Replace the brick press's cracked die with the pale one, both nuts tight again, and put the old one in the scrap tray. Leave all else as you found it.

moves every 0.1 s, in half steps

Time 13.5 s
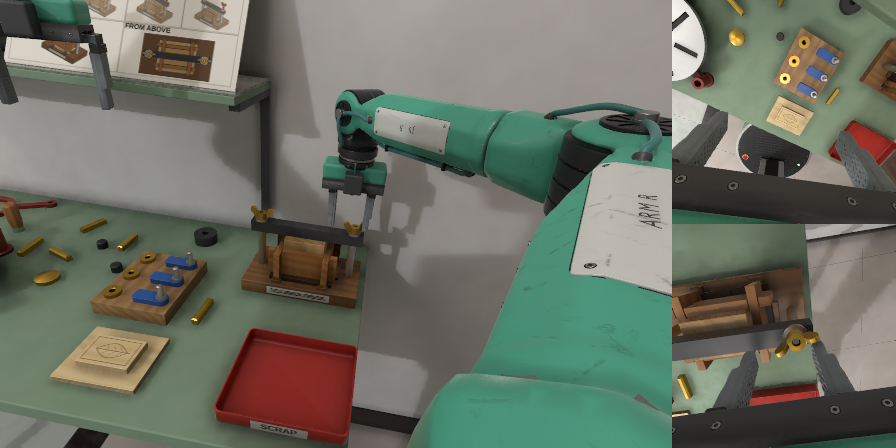C530 R511581399500600500600500492055e562519320 L404530377499600500598501517110e348487303

R477496545e448500533
R458496526503496500500e453496530
R453496493503494500500e476496515
R456494465502494501500
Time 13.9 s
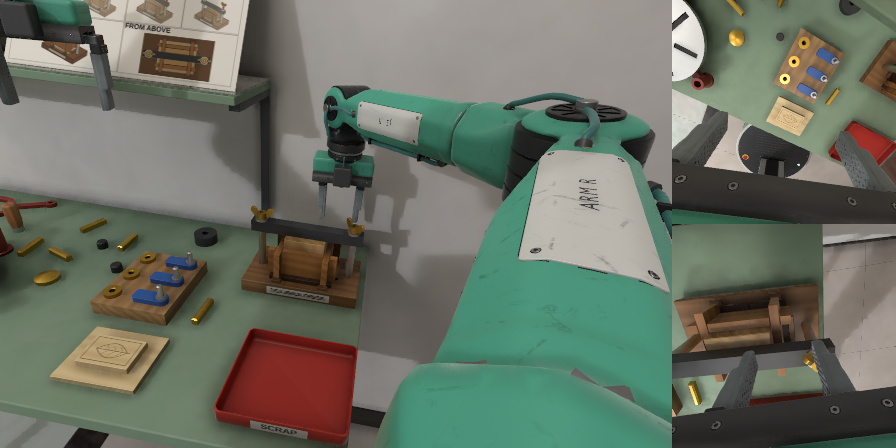C530 R505581404500600500600500495056e555518324 L404531378499600499598501517110e348487303

R476494445502496501500
R501494438500496500500
R527496450500496500500
R543498475499496502500
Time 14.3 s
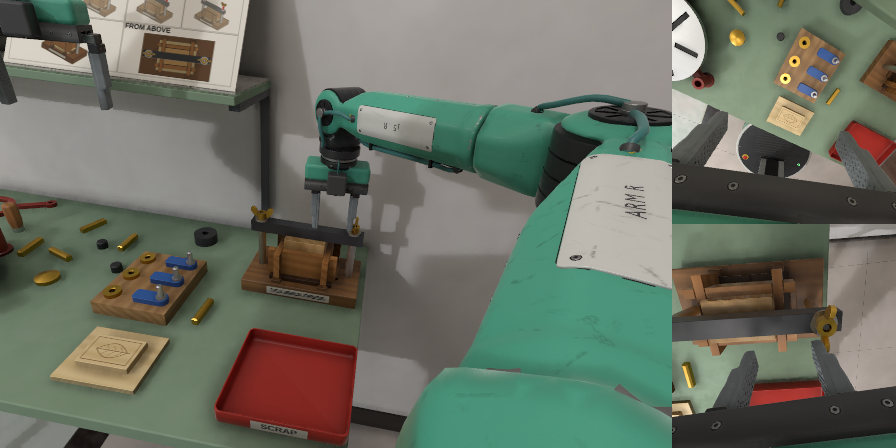C530 R504581394500600501600500499055e562517319 L404530377499600500598501517110e348487303

R543498509497496500500
R534498535498496499500
R509498549
R485498551501496498500
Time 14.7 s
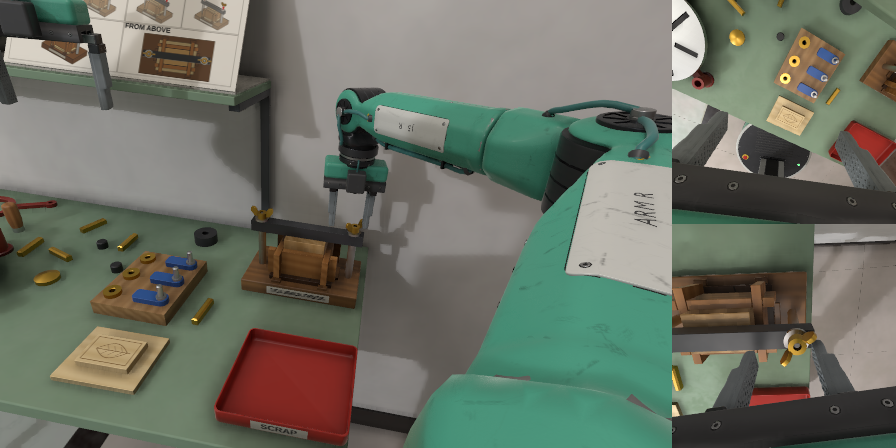C530 R510581400500600500600500502055e561518320 L404530377499600500598501517110e348487303

R462498531501494498500
R452496504501494498500
R457496471500496500500
R471494449502496501500
